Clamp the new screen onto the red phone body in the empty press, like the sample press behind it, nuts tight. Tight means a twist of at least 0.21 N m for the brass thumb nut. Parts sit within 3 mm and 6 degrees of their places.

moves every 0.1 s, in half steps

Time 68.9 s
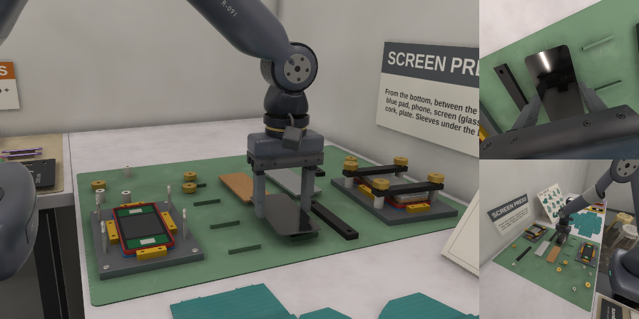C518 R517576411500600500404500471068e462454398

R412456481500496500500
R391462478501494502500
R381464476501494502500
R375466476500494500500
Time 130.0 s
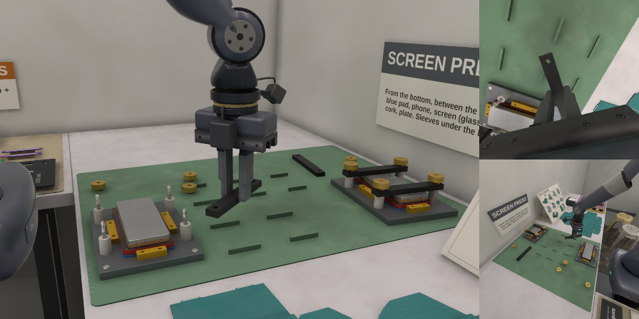C518 R496566400500600500585500447019e445441391

R394484457500564500500
R398486459500564500500
R405490464500560503500
R427504471500546503500
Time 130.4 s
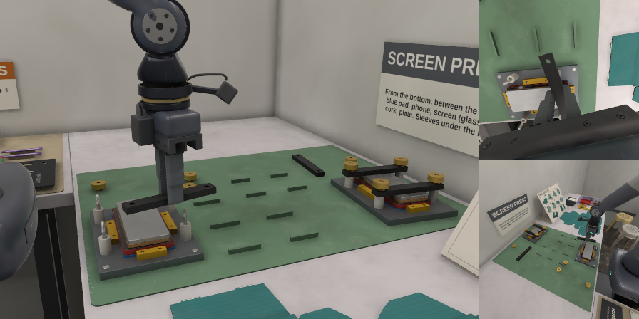C518 R474563392500600500550500414019e429433387

R452514481500530500500
R476512491500514500500
hold
hold
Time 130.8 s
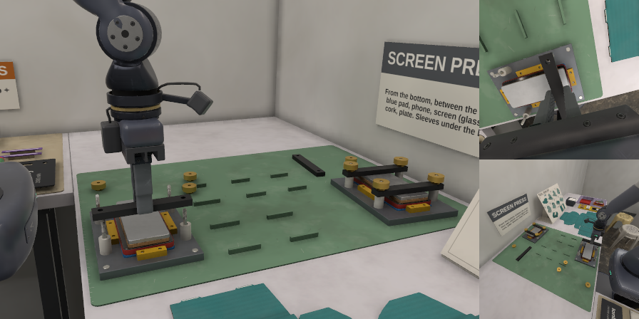C518 R467566389500600500538500407019e427432386

hold
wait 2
R502500499
hold
hold
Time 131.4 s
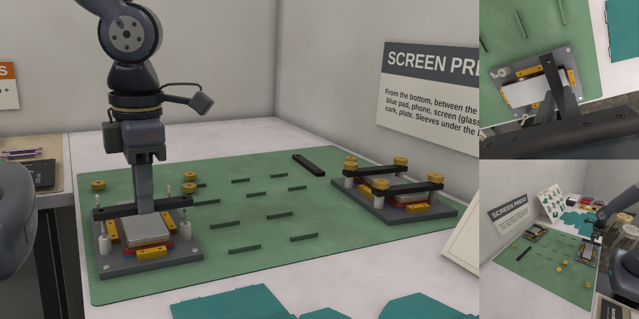C518 R467566389500600500538500407019e428432386

hold
R501502502
R500506503
R498508501
R500510500
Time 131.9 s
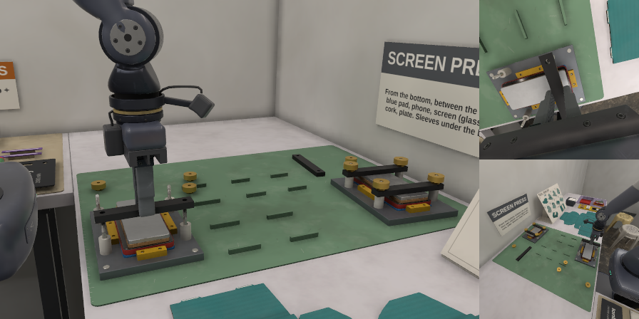C518 R467567390500600500538500408019e429433386

R500510500
R500510500
R499510498
R499510498
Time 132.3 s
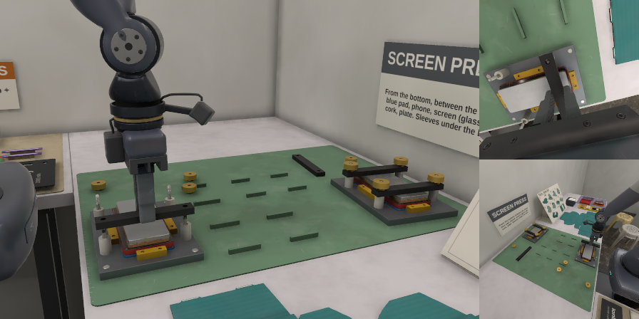C518 R467570390500600500538500408019e432434386

R500510500
R500510500
R499510498
R499512498
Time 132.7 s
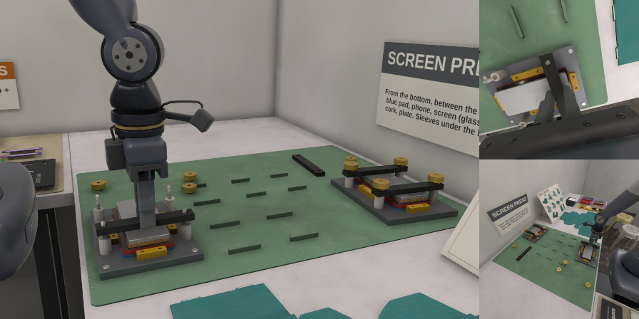C518 R467572390500600500538500408019e435435387

R500498500
hold
R499500498
hold
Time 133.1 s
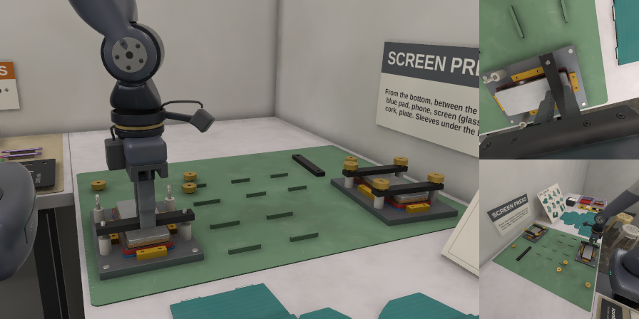C518 R467572390500600500538500407019e435435387

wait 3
R499498498
hold
R499502498
R500506500
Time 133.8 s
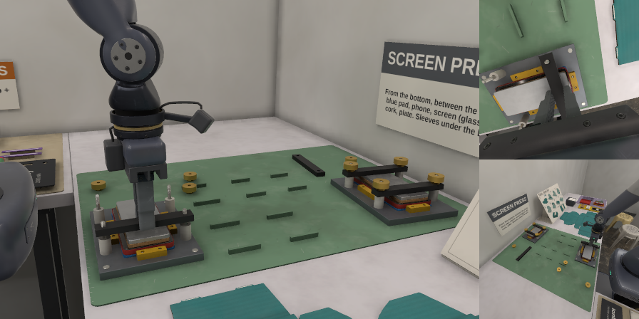C518 R467572389500600500538500407019e435435387

R500510500
R500510500
R499506498
hold
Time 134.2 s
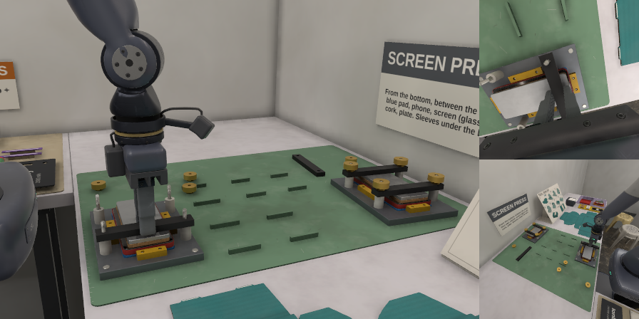C518 R467574389500600500538500407019e437436387

hold
R500500500500500500510
R500500500500500500506
hold
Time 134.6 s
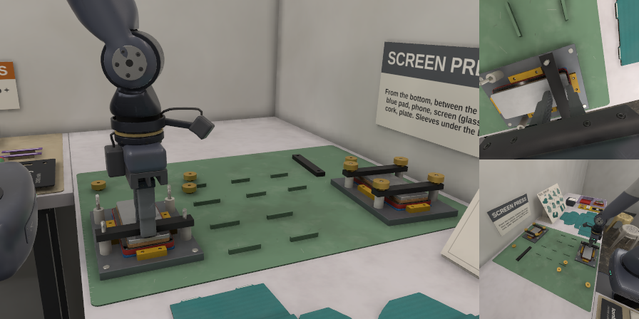C518 R467574389500600500538500407025e437436387

hold
hold
hold
R504472505500498500500
R510450515500494500505
